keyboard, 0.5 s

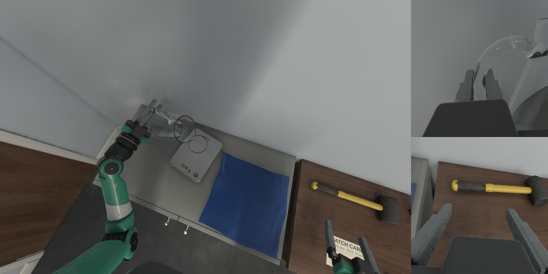R 446 537 -120, 51 57 65, 85 -21 -49, 80. L -175 431 289, 46 1 89, 64 70 -33, 14. Base. Head 20 69. Camera 1525, 0 93 36, 100 0 0

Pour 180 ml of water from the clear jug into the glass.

L> d11 r8 s6 i3 j6 x14
